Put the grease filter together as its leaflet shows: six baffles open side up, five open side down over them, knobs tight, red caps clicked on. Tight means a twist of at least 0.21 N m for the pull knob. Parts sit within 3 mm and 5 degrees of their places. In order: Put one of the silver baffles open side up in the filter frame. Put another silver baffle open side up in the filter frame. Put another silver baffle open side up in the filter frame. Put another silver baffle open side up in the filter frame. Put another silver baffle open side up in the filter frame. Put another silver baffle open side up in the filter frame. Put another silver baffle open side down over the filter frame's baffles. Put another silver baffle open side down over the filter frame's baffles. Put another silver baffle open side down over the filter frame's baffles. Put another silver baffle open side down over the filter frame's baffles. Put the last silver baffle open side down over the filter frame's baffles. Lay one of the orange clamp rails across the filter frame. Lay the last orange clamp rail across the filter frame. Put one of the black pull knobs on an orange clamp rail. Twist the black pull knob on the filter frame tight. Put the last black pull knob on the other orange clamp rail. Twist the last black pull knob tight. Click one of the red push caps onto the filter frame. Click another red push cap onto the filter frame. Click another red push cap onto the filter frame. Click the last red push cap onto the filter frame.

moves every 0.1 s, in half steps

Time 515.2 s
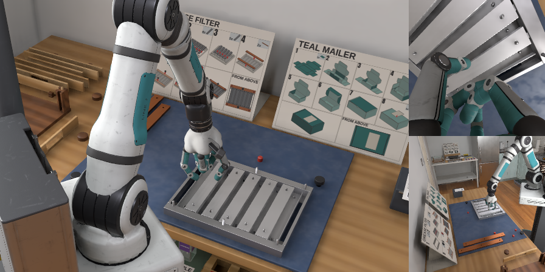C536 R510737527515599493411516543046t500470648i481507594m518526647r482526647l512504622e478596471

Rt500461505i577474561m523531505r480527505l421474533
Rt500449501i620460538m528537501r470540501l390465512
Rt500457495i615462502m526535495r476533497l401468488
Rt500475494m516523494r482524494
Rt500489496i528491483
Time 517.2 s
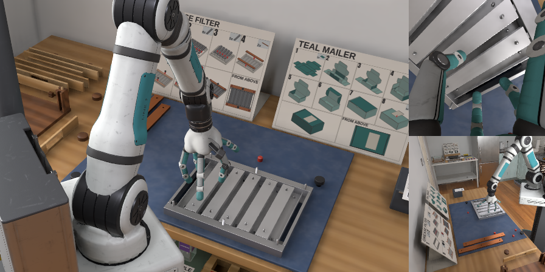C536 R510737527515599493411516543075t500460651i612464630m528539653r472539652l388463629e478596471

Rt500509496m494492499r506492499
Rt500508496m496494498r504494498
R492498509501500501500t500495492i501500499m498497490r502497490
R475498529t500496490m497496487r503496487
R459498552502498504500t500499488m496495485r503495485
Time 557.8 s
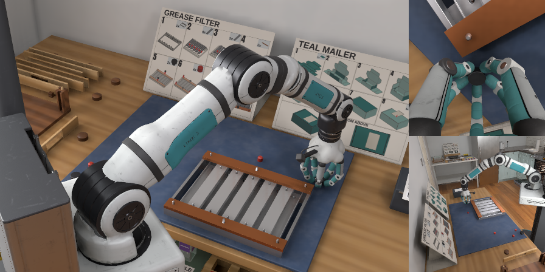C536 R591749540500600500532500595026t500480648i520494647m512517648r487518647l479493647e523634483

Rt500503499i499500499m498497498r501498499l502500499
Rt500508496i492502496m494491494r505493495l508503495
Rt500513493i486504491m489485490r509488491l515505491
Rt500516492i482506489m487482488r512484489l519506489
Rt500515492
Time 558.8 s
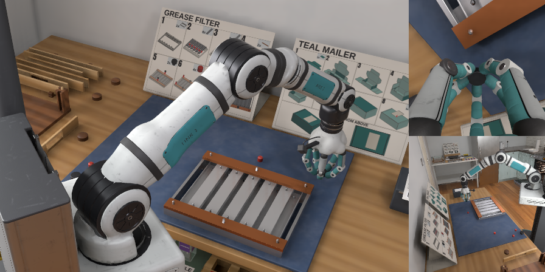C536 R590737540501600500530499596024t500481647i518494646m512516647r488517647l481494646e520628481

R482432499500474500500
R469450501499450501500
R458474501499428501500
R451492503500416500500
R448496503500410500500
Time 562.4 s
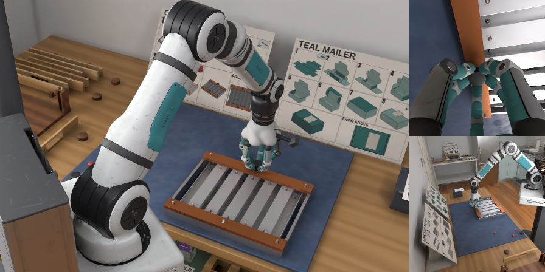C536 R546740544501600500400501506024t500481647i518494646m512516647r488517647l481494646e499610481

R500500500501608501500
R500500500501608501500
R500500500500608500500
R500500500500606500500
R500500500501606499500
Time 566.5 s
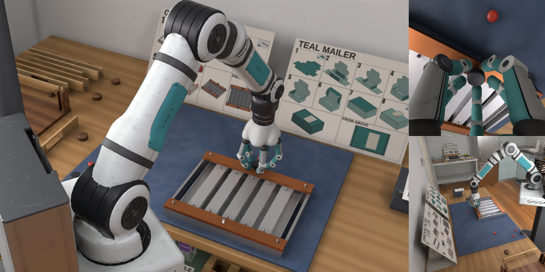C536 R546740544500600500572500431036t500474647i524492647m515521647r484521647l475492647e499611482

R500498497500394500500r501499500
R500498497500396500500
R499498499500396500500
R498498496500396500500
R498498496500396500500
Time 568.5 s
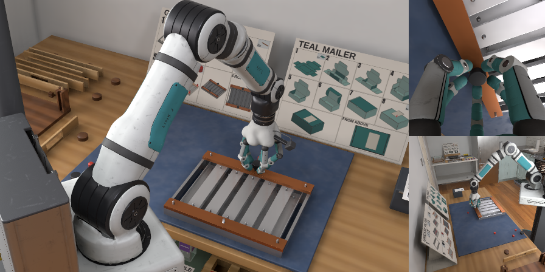C536 R546740544500600500400500505035t500475647i524492647m515521647r485521647l476492646e500611482

R500498497500394500500
R500498497500396500500
R500498497501410499500
R500498497501446499500
hold
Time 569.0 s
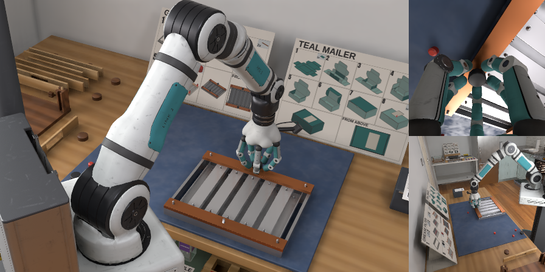C536 R546740544501600500428501430035t500475647i524492647m515521647r485521647l476492646e500611481

hold
R497498497500504500500t500501500i499500500m499499500
R497498497500510500500t500504500i496501500m497496500r502497500l503501500
R498498496500514500500t500505500i495501500r503496500l504502500
R500498497500522500500t500505500i495502500m497496500r503496500l504502500
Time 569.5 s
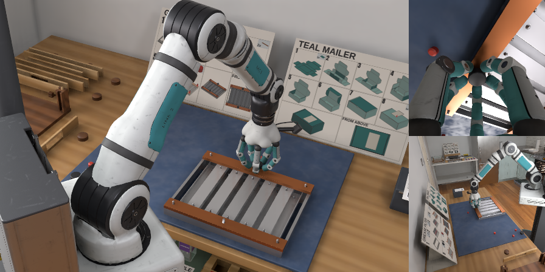C536 R546740544501600500424500435029t500478647i521493647m513518647r487519647l478493646e499611481

R500498497500554500500t500505500i495502500m496495500r503496500l504502500
R499498499501586501500t500501499i498501499m498498499r501498499l501500499
R499498499501602501500t500506497i492503495m494493495r505492495l508502496
R499500499500606500500t500511494i485505491m490487490r508486491l514504492
R499498499500606500500t500514493i482507489m488485489r510484489l518505490
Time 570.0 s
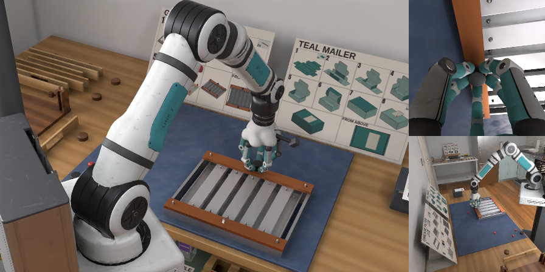C536 R546740544500600500401500513024t500480647i518493646m512516646r489517646l481494646e500611482

R500496497501606499500t500513493
R501496499501606499500r509485491l516504491
R500496500501606501500
R500496500501606501500
R501496499500606500500
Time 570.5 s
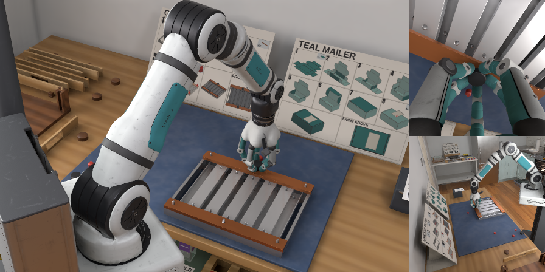C536 R546740544500600500446500584024t500481646i518494646m512516646r489517646l481494646e500611482

R501496499500606500500
R501496499501606499500
R501496499501606499500
R501496499503606500500
R501496499503606500500
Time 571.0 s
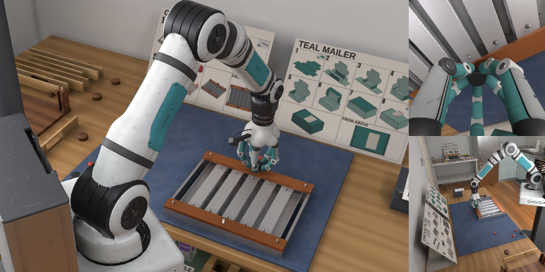C536 R545740544500600500540500592024t500481646i518494646m512516646r489517646l481494646e500611482

R501496499500606500500
R501496499500606500500
R501496499501606499500
R501496499501606499500
R501496499503606500500
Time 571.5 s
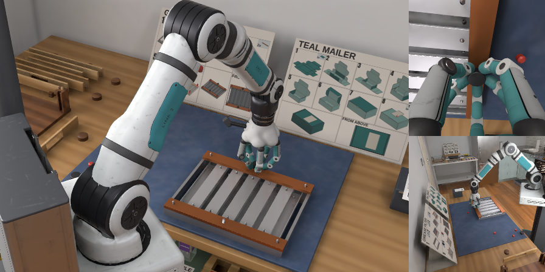C536 R545740544500600500598500518024t500481646i518494646m512516646r489517646l481494646e500611482

R501496499503606500500
R500496497500606500500
R500496497500606500500
R500496497501606499500
R500496497501606499500
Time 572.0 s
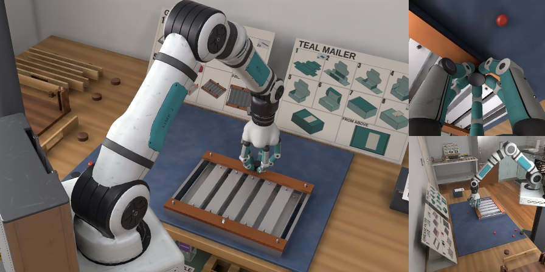C536 R546740544500600500570500429024t500481646i518494646m512516646r488517646l481494646e500611482

R500496497500606500500
R500496497500606500500
R500496497500606500500
R500494497501606499500
R500494497501596499500
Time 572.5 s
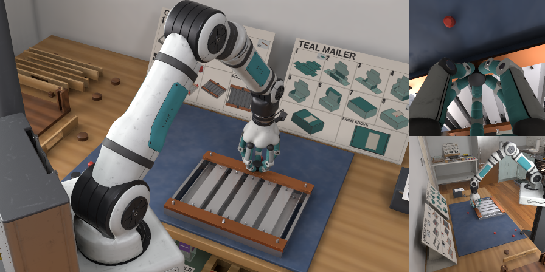C536 R546740544500600500481500402024t500481646i518494646m512516646r488517646l481494646e500611482

R500496497500558500500
R500496497500520500500
hold
hold
R500494497500498500500t500509495i488505493m491490493r507489493l511502494
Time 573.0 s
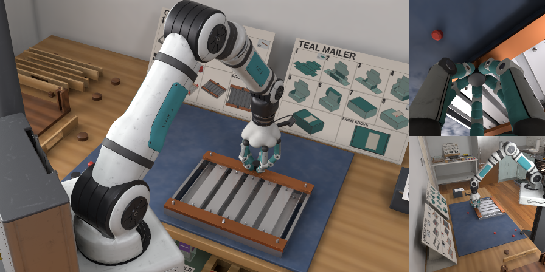C536 R546740544500600500456500410024t500481646i518494646m512516646r488517646l481494646e500611482

R500494497500494500500t500503499i496501499m497497499r502497499l503501499
R500496497500488500500t500499500i501500500m501500500r500501500l499500500
R500496497500476500500m501500500
R500496497500444500500t500499499m501500499r500501499
R499498499500412500500i501499499m501500499l500500499
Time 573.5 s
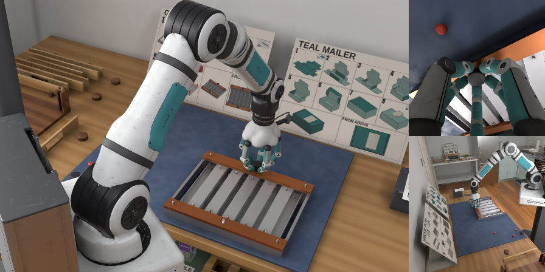C536 R546740544500600500478500403028t500479647i520494647m513517647r487518647l479493646e500611482

R499498499500398500500t500497499i503499499m502502499r499502499l498500499
R498498496500394500500t500497500i503499500r499502500l497500499
R500498497500394500500t500498500
R500498497500394500500t500499501l499500501
R500498497500394500500
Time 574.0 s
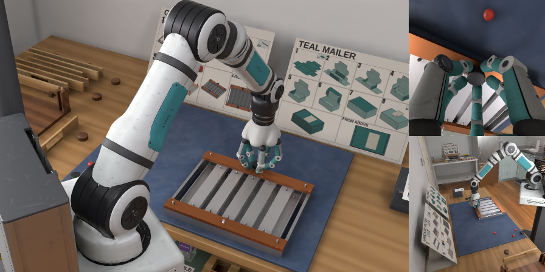C536 R546740544500600500567500426033t500476646i522493646m515519646r486520646l476493645e500611482

R500498497500394500500i501500500
R500498497500396500500m500501501
R497498497500396500500
R497498497500394500500
R500498497500394500500l500499500
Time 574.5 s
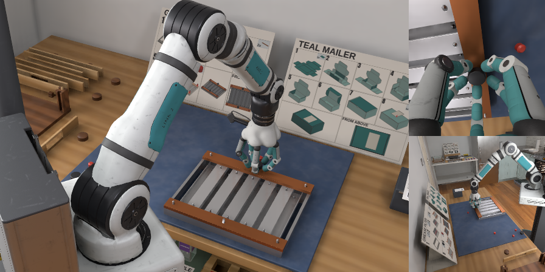C536 R546740544500600500599500514034t500476647i523493646m515520647r486520646l476493646e499611481

R500498497500394500500
R500498497499394499500
R499498499499394499500
R499498499500394500500
R500498497500394500500
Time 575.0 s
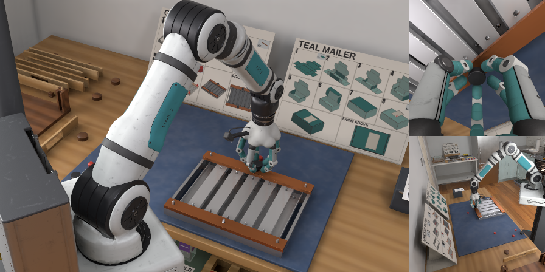C536 R546740544500600500544500590034t500476647i523493646m515520647r486520646l477492646e500611481

R500496497500394500500
R500496497500394500500
R500498497499396499500
R500498497499396499500
R499498499500394500500
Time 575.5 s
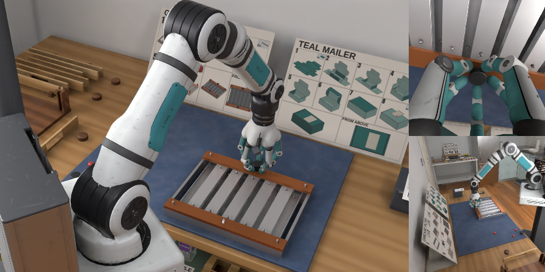C536 R546740544500600500451500587034t500476647i523493646m515520647r486520646l477492646e500611482

R499498499500394500500
R500498497500394500500
R500498497500394500500
R500498497500394500500
R499498499500394500500
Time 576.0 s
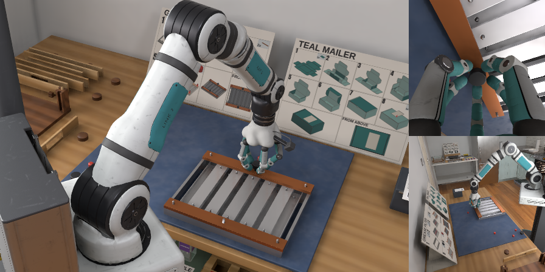C536 R546740544500600500400500508034t500476647i523493646m515520647r486520646l477492646e500611482

R499496499500394500500
R500496497501396499500
R500498497501406499500
R498498496500442500500
R498498496500478500500
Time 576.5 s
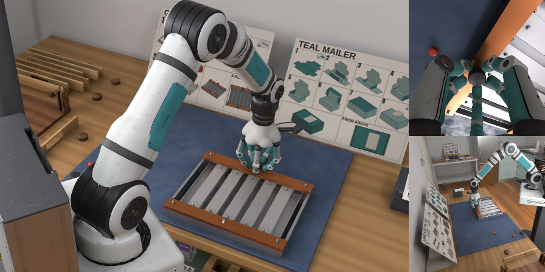C536 R546740544500600500428500431034t500476647i523493646m515520647r486520646l477492646e500611481

R500498497
hold
R499498499500502500500t500503500i499500501m498498500r500499501l501501501
R499498499500506500500t500506500i496501501m497495500r502496501l504502501
R500498497500510500500i496501500m497495500r502496500l505502500
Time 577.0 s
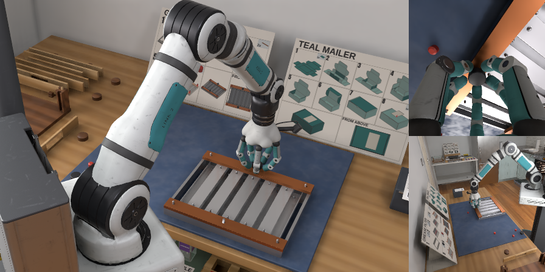C536 R546740544500600500427500432030t500478647i523493647m514519647r486520647l477493647e500611481

R500498497500514500500t500506500i494502500m497495500r503495500l506502500
R500498497500524500500t500500499i494502499m499499499r501499499l507502499
R500498497500556500500t500503498i498501499m497497498r502497498l503501498
R500498497500588500500t500508496i492503495m493491494r506491495l510503494
R499498499500604500500t500513494i486505491m489485491r510486491l516504490
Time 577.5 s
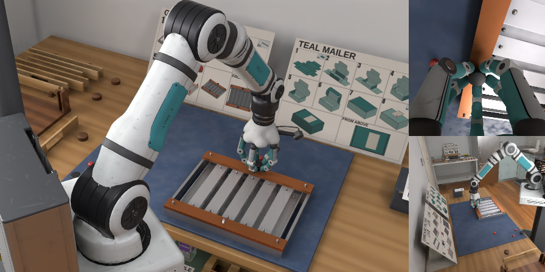C536 R546740544500600500406500467026t500480647i519494647m513517647r488518647l480494647e500611482

R499498499501606499500t500515492i482506489m487483488r512483489l520505488
R499498499501606499500t500514493r511484490
R499496499501606501500i483507490m486484489r510484490l519504490
R500496497501606501500
R500498497500606500500m486485489r509484490
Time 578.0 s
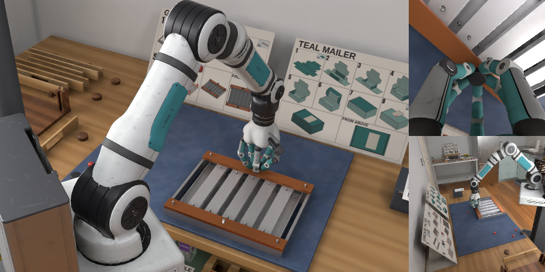C536 R546740544500600500420500560024t500481647i518494646m513516647r489517646l481495647e500611481

R499498499501606499500
R500498500501606499500
R500498500501606501500
R500498500501606501500
R501498499501606499500
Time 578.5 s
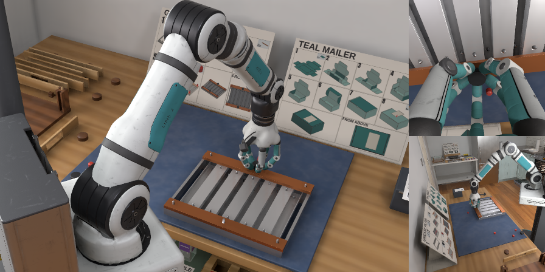C536 R546740544500600500514500599024t500481647i518494646m512516647r488517646l481494647e500611482

R501498499501606499500
R501498499503606500500
R501498499501606501500
R501498499500606500500
R501498499501606499500
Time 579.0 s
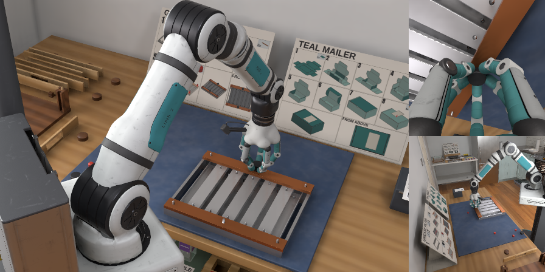C536 R545740544500600499585500553024t500481647i518494646m512516647r488517646l481494647e500611482

R501498499501606499500
R501498499503606500500
R501498499501606499500
R503498497500606500500
R503498497500606500500
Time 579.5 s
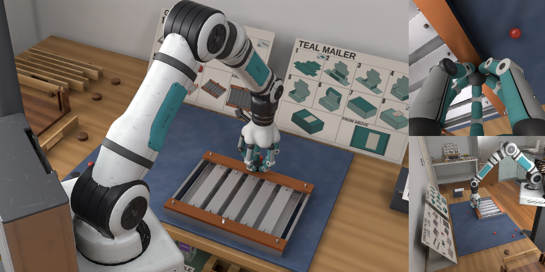C536 R546740544500600500587500450024t500481647i518494646m512516647r488516646l481494647e500611482

R501498496501606499500
R500498497501606499500i484508490l519504489
R500498497501606499500
R500498497500606500500
R500498497500606500500
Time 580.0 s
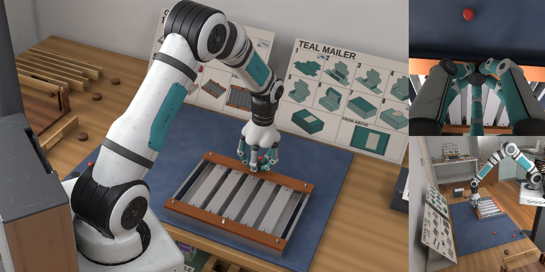C536 R546740544500600500517500402024t500481647i518494646m512516647r488516646l481494647e500611482

R500498497500606500500
R500498497501592499500
R500498497501554499500
R500498497500518500500
Rt500511495i487506493m489488492r508487493l516503492
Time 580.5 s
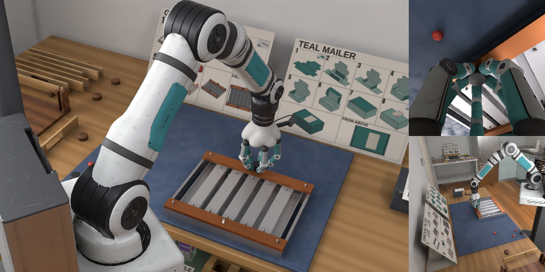C536 R546740544500600500456500410024t500481647i518494646m512516647r488516646l481494647e500611482

R500498497500500500500t500510495i489505494m490489493r506489494l514502493
Rt500507497i493504496m494493496r504492496l509502496
R498498496500496500500t500502499i498501499m498498499r501498499l502500499
R498498496500492500500t500499500i501500500m500500499r500500499l500500499
R498498496500486500500m501500500l500500499
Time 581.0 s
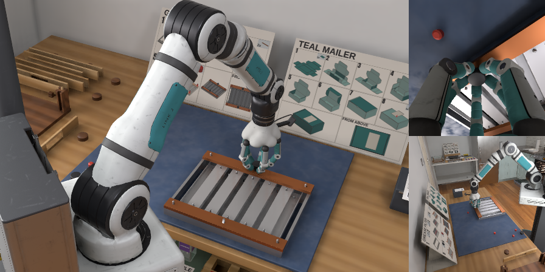C536 R546740544500600500458500409026t500480647i519494647m512517647r487517647l480493647e500611482

R499498499500470500500m501500500r500501500l500500499
R499498499500438500500t500499500i501500500m501501500r500501500l499500500
R500498497500410500500t500497499i503499499m502503499r499503500l497500500
R500498497500396500500t500496499i504498499m502503499r498504500l496499500
R500498497500394500500r499502500
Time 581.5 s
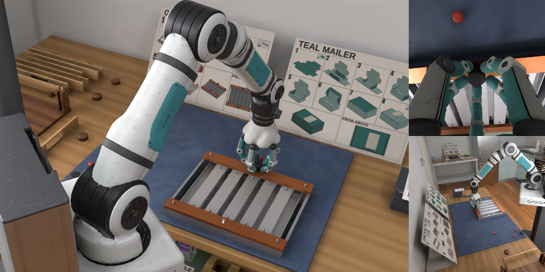C536 R546740544500600500518500402032t500477647i522493646m514519646r485520647l477493647e500611482

R499498499500394500500i501499500m501501500l499500500
R499498499500394500500i500500501
R500498497500394500500
R500498497500394500500
R500498497500394500500
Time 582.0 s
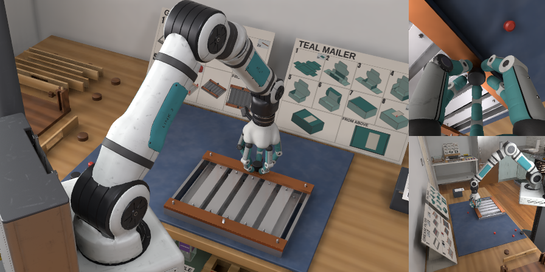C536 R546740544500600500592500460035t500475646i524492647m515520646r485521647l476492647e500611482

R500498497500394500500
R500498497500396500500
R500498497500396500500
R499496499500394500500
R499496499500394500500
